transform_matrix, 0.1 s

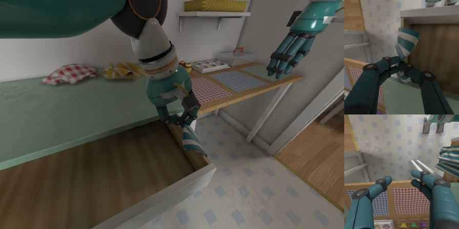R 353 -482 934, 0 0 -100, 0 100 0, 40, tips 0 -29 145, 12 28 147, -12 28 147. L 372 -156 846, 1 -32 -95, 1 95 -32, 0, tips 0 2 144, 12 -11 146, -12 -11 145. Base. Head -26 40. Camera 185 -37 1053, 69 -33 -64, -44 -90 0
right matrix: -1.000 0.003 0.005 0.353 0.003 1.000 0.003 -0.482 -0.005 0.003 -1.000 0.934; gripper: 0.040; thumb: 0.000 -0.029 0.145; index: 0.012 0.028 0.147; middle: -0.012 0.028 0.147
left matrix: -1.000 0.008 0.009 0.372 0.005 0.946 -0.324 -0.156 -0.011 -0.324 -0.946 0.846; gripper: 0.000; thumb: 0.000 0.002 0.144; index: 0.012 -0.011 0.146; middle: -0.012 -0.011 0.145
base: 0.000 0.000 0.000
head: -0.451 0.700

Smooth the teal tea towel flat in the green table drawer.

right matrix: -1.000 0.003 0.004 0.353 0.003 1.000 0.002 -0.482 -0.004 0.002 -1.000 0.934; gripper: 0.041
left matrix: -1.000 0.010 0.013 0.372 0.005 0.936 -0.353 -0.142 -0.015 -0.353 -0.935 0.837; thumb: 0.000 -0.016 0.133; index: 0.012 0.005 0.139; middle: -0.012 0.002 0.139
head: -0.449 0.702
